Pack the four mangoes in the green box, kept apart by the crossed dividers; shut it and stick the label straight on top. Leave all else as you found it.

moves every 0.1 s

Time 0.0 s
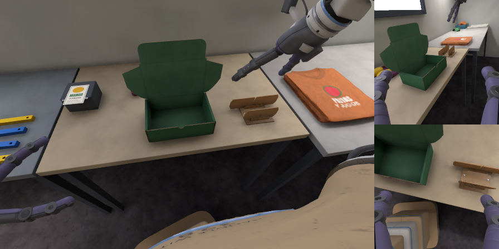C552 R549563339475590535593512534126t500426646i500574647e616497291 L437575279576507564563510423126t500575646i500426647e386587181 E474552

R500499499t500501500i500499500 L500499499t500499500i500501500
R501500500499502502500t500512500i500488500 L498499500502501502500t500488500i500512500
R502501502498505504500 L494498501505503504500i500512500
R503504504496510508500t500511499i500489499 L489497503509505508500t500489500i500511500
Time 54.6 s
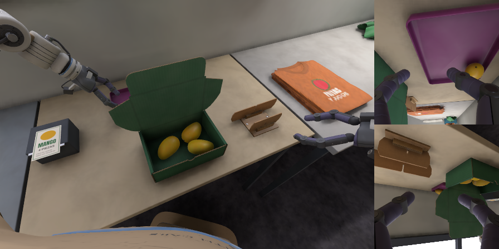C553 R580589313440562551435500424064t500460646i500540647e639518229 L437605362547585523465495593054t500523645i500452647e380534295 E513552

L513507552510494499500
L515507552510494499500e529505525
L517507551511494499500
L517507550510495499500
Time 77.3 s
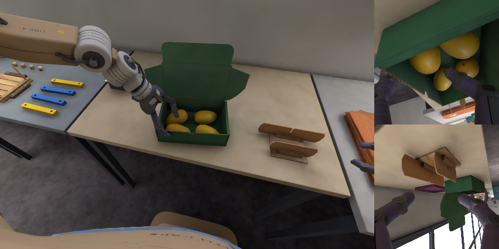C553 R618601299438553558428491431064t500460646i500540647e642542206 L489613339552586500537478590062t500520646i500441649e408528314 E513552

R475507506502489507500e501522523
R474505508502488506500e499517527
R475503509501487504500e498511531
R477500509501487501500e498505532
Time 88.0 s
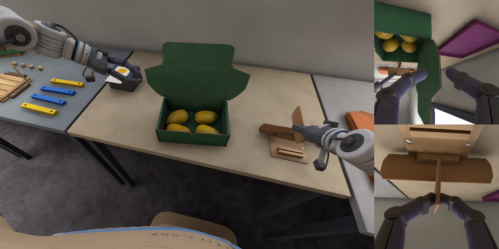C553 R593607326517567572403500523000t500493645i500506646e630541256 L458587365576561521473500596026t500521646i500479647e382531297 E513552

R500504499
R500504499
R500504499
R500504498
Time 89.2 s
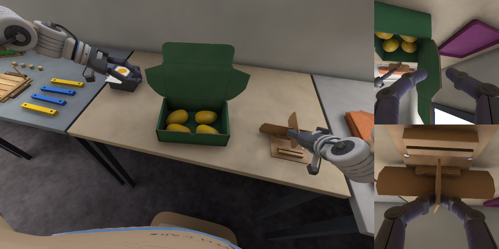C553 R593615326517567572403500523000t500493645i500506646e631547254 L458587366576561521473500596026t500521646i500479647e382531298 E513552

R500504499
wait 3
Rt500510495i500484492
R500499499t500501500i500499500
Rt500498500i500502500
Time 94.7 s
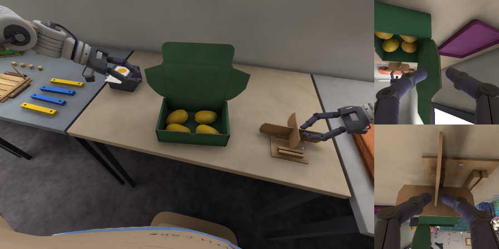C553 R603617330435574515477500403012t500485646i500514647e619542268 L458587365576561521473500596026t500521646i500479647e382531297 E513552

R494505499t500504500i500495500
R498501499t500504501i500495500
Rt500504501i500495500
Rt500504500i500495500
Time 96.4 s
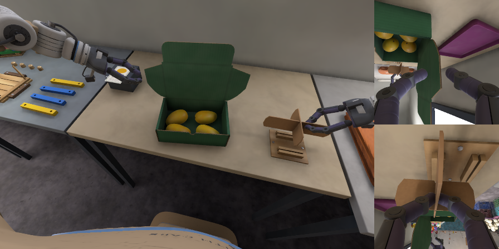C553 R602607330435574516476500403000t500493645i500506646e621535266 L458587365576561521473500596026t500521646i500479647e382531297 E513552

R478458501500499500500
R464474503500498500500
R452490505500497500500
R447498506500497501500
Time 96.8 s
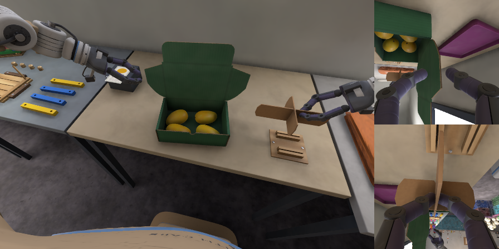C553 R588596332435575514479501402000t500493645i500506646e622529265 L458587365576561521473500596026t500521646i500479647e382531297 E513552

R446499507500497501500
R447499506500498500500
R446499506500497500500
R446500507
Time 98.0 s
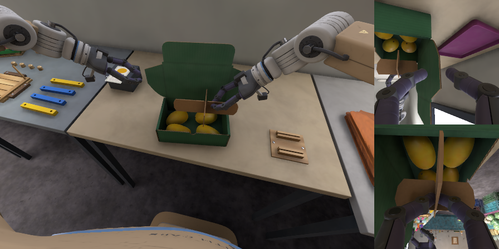C553 R522597343434575506491500400000t500493645i500506646e588534285 L459587365576561521473500596026t500521646i500479647e383531297 E513552

R476499502
R488498500
R497499499
hold
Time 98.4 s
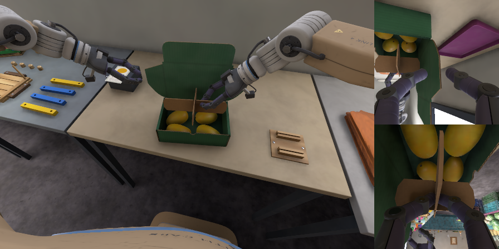C553 R515597344434575505492500400000t500493645i500506646e582534286 L459587365576561521473500596026t500521646i500479647e383531297 E513552

hold
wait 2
R502498498
R503498498
hold
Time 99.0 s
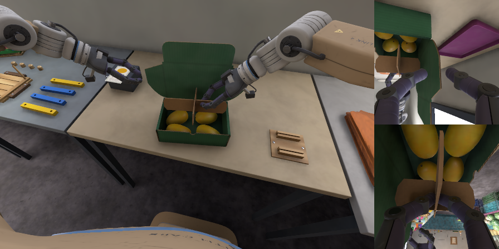C553 R515597344434575506492500400000t500493645i500506646e582534286 L459587365576561521473500596026t500521646i500479647e383531297 E513552

hold
hold
R500502497500497500500
R500505497501494500500
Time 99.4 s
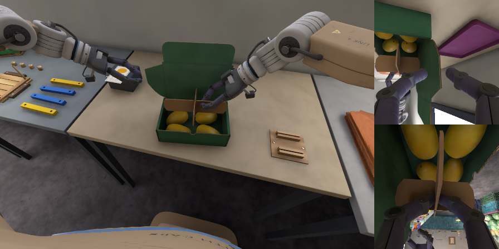C553 R515598344434575504495500400000t500493645i500506646e581534286 L459587365576561521473500596026t500521646i500479647e383531297 E513552

R500509497501492500500
R500512497501491500500
R500514497501494500500
R500517497
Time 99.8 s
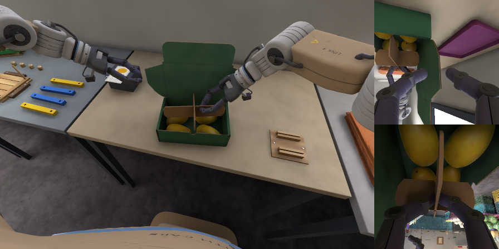C553 R515604344434575498505501400000t500493645i500506646e574537287 L459587365576561521473500596026t500521646i500479647e383531297 E513552

R501517497
R501516497
R501514497
R501512497
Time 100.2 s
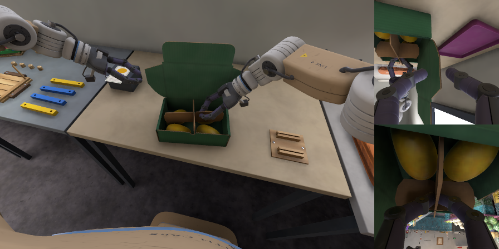C553 R515611344434575498505501400000t500493645i500506646e572542287 L459587365576561521473500596026t500521646i500479647e383531297 E513552

R501511497
R501510498501501500500
R501509498500503500500
R501507498500504500500
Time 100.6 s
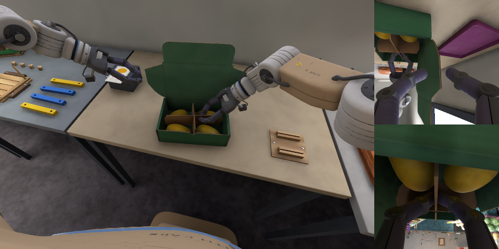C553 R515616344434575499502501400000t500493645i500506646e572545287 L459587365576561521473500596026t500521646i500479647e383531297 E513552

R501506498500505500500
R501505499500505500500
R501504499499505500500
R502505499499505500500
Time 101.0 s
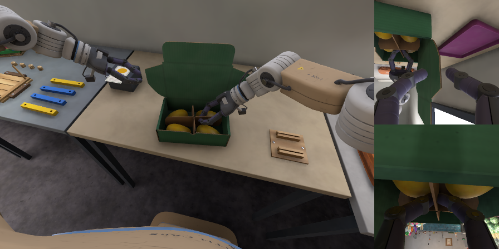C553 R515619345433575503496501400000t500493645i500506646e574547287 L459587365576561521473500596026t500521646i500479647e383531297 E513552

hold
R502501498500502500500
hold
hold
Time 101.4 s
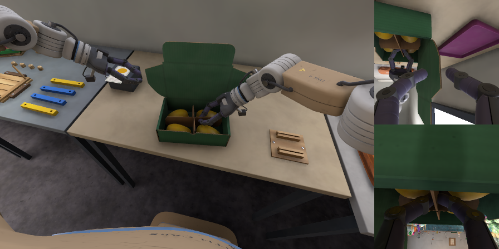C553 R515619345433574505493501400000t500493645i500506646e575547287 L459587365576561521473500596026t500521646i500479647e383531297 E513552

hold
R501498498
hold
hold
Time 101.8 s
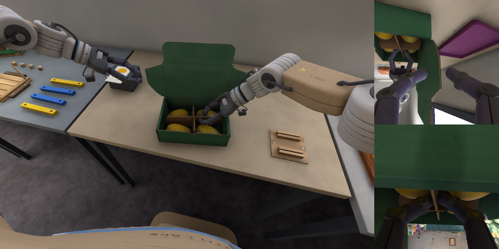C553 R515619345433574505493500400000t500493645i500506646e575547287 L459587365576561521473500596026t500521646i500479647e383531297 E513552

hold
hold
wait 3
Rt500519490i500470481
Rt500509496i500486493
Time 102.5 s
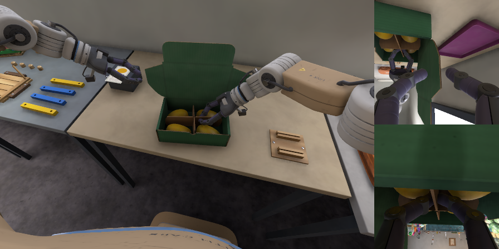C553 R515619345433574505493500400000t500493645i500506646e575547287 L459587365576561521473500596026t500521646i500479647e383531297 E513552

Rt500499500i500501500
Rt500497500i500502500
Rt500496500i500504500
Rt500493500i500506500
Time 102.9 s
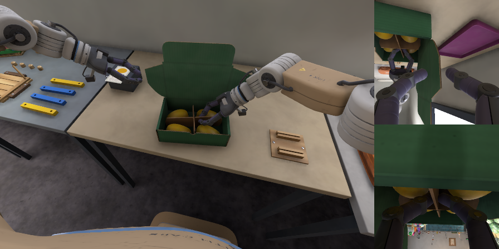C553 R515619345433574505493500400003t500490645i500510646e575547287 L459587365576561521473500596026t500521646i500479647e383531297 E513552

Rt500492500i500507500
Rt500492501i500504500
Rt500494501
Rt500495501
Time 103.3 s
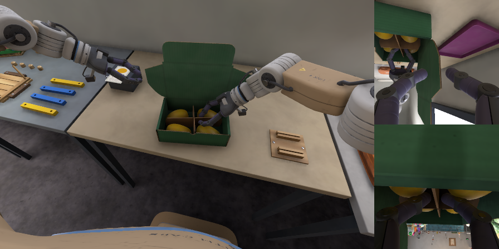C553 R515619345433574505493501400015t500483645i500514646e575547287 L459587365576561521473500596026t500521646i500479647e383531297 E513552

hold
Rt500498501
hold
Rt500494501i500505500
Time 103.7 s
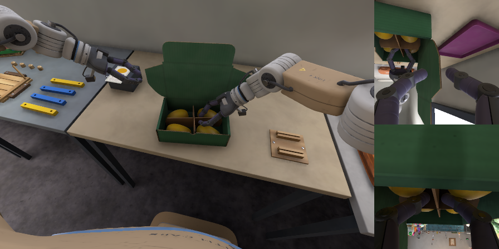C553 R515619345433574505493501400016t500482646i500515646e575547287 L459587365576561521473500596026t500521646i500479647e383531297 E513552

R503495497t500492501i500507500
R505489496t500491501
R506480496
R507472497t500502499
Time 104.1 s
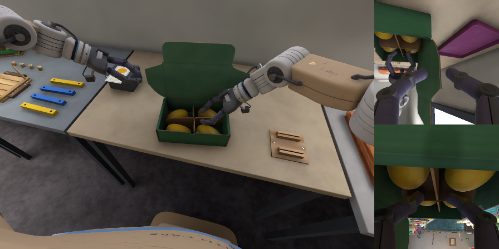C553 R517613345434575505493501400031t500473647i500521646e579544286 L459587365576561521473500596026t500521646i500479647e383531297 E513552

R511468497500500501500t500505499
R518467497500502502500
R531472496500505503500
R543479495501508504500
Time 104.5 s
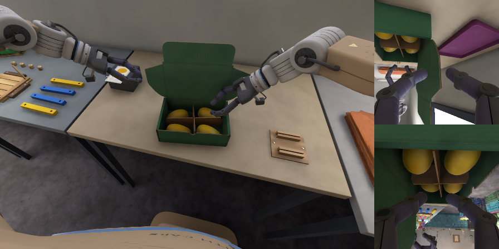C553 R524603344432573508489501401027t500478646i500521646e590538285 L459587365576561521473500596026t500521646i500479647e383531297 E513552

R549483496501510505500
R551485496501510505500
R550484500501510505500
R545482506501510505500
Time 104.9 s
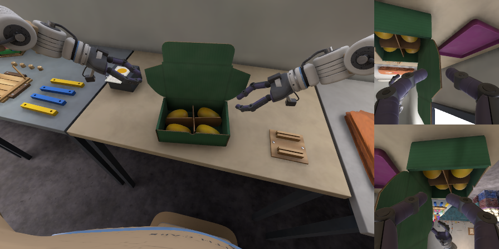C553 R547595345429567521472501404027t500478646i500521646e610538276 L458587365576561521473500596026t500521646i500479647e382531297 E513552

R539480516501510506500
R529480524501510505500
R518483525501508504500
R510486519501506503500
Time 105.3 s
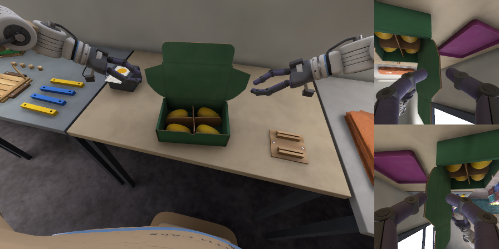C553 R558588355428562531460500408027t500478646i500521646e612536274 L458587365576561521473500596026t500521646i500479647e382531297 E513552

R505492510
R502496503
R501498499
hold
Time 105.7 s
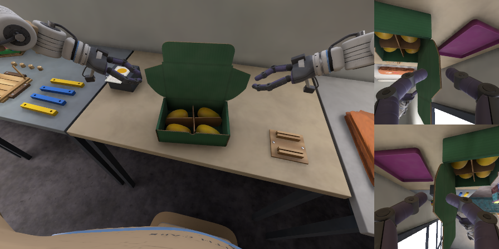C553 R559586357428562533459500409027t500478646i500521646e610535276 L458587365576561521473500596026t500521646i500479647e382531297 E513552

Rt500502500i500498500 Lt500498500i500502500
R497502500t500504500i500495500 L504501500t500495500i500505500
R492506502t500504500 L510505502
R489509503t500504500i500495500 L514508504t500495500i500505500
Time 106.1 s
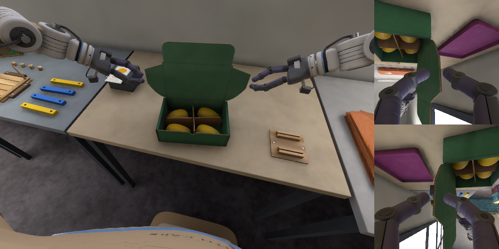C553 R557588358428562533459500409019t500482646i500517646e608536277 L461588366576561521474500596018t500517646i500483647e384531298 E513552

R488510504t500504500i500495500 L515510504t500495500i500505500
R488510504t500504500i500495500 L514509503t500495500i500505500
R489508503t500504500i500495500 L512508501t500495500i500505500
R493504500t500504500i500495500 L508504500t500495500i500505500
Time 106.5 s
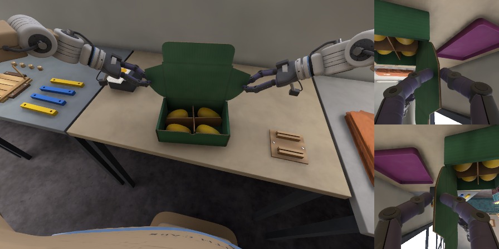C553 R552593361428562533459500409009t500487646i500512647e604539279 L466593368576561521474500596006t500511646i500488647e387533302 E513552

R498501498t500504500i500495500 L504501499t500495500i500505500
Rt500504500i500495500 Lt500495500i500505500
Rt500504500i500495500 Lt500498499i500502499
Rt500501500i500498499 Lt500491496i500513494
R500499498t500508496i500487494 Lt500485491i500522487
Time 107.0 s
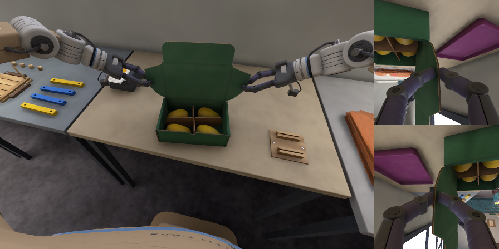C553 R552593361428562533459500409002t500490646i500508647e603539279 L467593368576561521473500596001t500508647i500491647e388534302 E513552

Rt500514492i500478487 L501498499t500481489i500527484
Rt500518490i500473483 L502497499t500482490
R500499498 L501497499
Ri500474485
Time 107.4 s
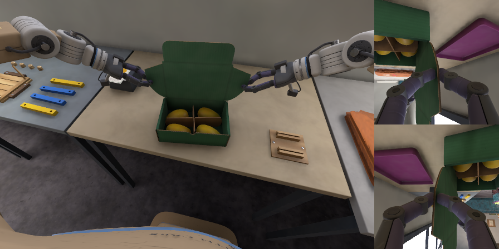C553 R552593361428562533459500409000t500492645i500506645e603539279 L467593368576561521473500596000t500507645i500492646e388534302 E513552

hold
hold
R499500494500503501500 L502498495500497500500
R497500489500507501500 L502498490501494499500
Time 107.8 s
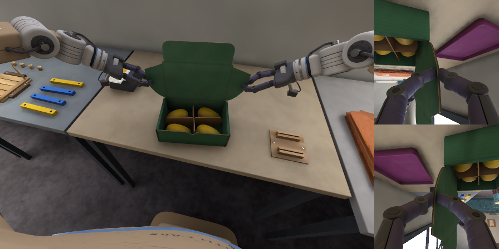C553 R551593360429561534457500410000t500492645i500506645e605540278 L467593367576561522472500596000t500507645i500493645e387534302 E513552

R495500483501511502500 L504498483501490498500
R492500479502514502500 L506499479501487497500
R489500479502515503500 L509499477502485497500
R486501480503516503500 L512500477502483497500
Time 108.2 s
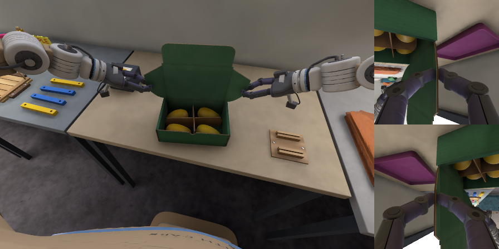C553 R549593354435559548441501420000t500492645i500506645e618547269 L468594361572558537455499589000t500506645i500493645e380536295 E513552

R484502481503517504500 L515501478502482496500
R482503482503518504500 L516502480502483496500
R481504484502518503500 L517503481502483497500
R480506485502517503500 L518505482502483497500
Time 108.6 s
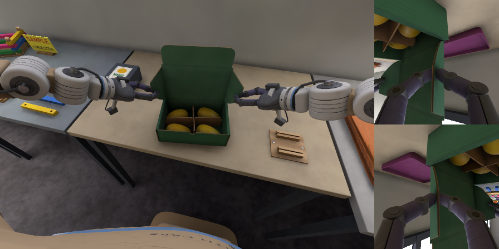C553 R543594348448554566422501438000t500493644i500506646e621555264 L473595354563554556433500574000t500506645i500492646e379540294 E513552

R480508486503515502500 L518506482502484497500e518511517
R482509487503513502500 L516508483502487498500e519513517
R486512487503510502500 L513511484502491498500e515518512
R490516487503507502500t500514494i500473484 L509515484502494498500e511526505
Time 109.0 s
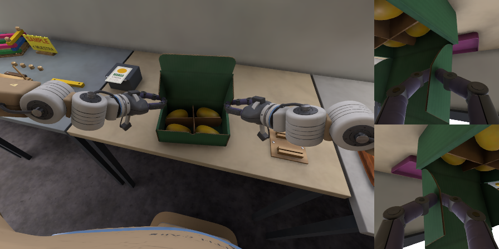C553 R537598343461550577411500454000t500494643i500507647e617562264 L479598348552550570420500559000t500505644i500491647e385546300 E513552

R494520487 L505520485501497499500t500485493i500528483e506527500
R497522488500501500500 L502522486
R499522490 L501522489
R499519493i500472483 L501519492
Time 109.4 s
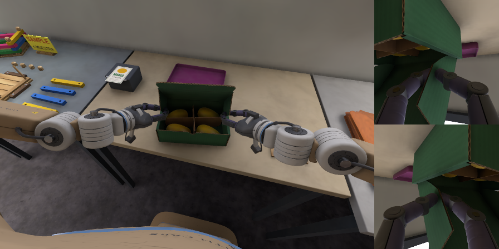C553 R535605339463548579409500458000t500494644i500508647e617570261 L479605344550548572417501556000t500505644i500491647e387556299 E513552

R500512495 L501513494
hold
R499501498t500513494i500471482
hold
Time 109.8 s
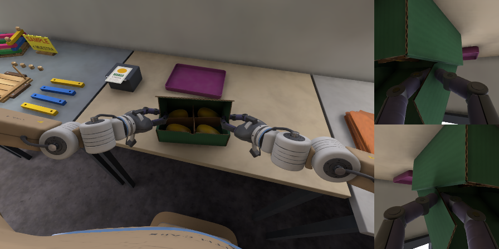C553 R536609338463548580409500458000t500494644i500508647e617572260 L479609343550548572418501557000t500505644i500491647e387559298 E513552

Rt500510496i500477487 Lt500486493i500529482
Rt500503499i500492497
Rt500499500i500501500
Rt500497500i500503500
Rt500495500i500505499
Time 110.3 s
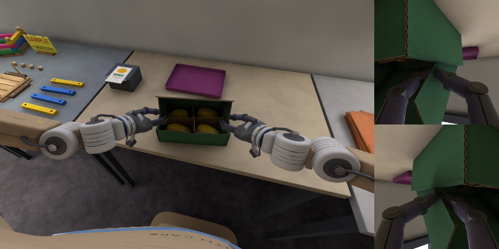C553 R535609338463548579409500458003t500492644i500510648e617572260 L479609343550548572418501557000t500505644i500491647e387559298 E513552

R500500499t500481501i500518499
Rt500470501i500528499 Lt500487494i500530481
Rt500463500i500528500
Rt500481500
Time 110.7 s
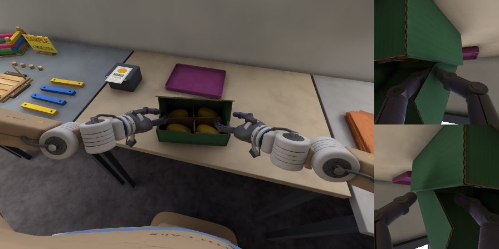C553 R535609338463549579410500457063t500457645i500537647e617572260 L479609343550548572418501557000t500505644i500491647e387559298 E513552

Rt500494500
Ri500503500
Rt500502501
hold
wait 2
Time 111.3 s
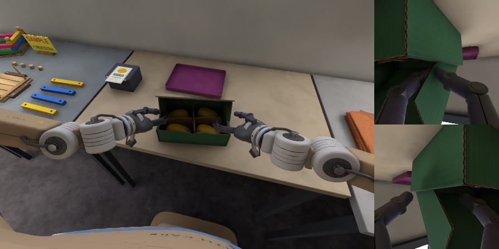C553 R535609338463549579410500457068t500457646i500542647e617572260 L479609343550548572418501557000t500505644i500491647e387559298 E513552

R501498495499497499500
R501498490498494499500
R504497486496490498500
R508496484494487497500
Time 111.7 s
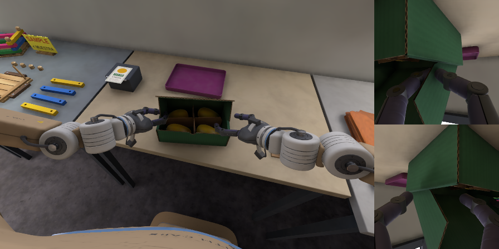C553 R536609333456553573415500448068t500457646i500542647e619569259 L479609343550548572418501557000t500505644i500491647e387559298 E513552

R518492487493485496500e517469498 Lt500488495i500531480
R525486492492485496500
R527471494491488498500
R524457495491491500500
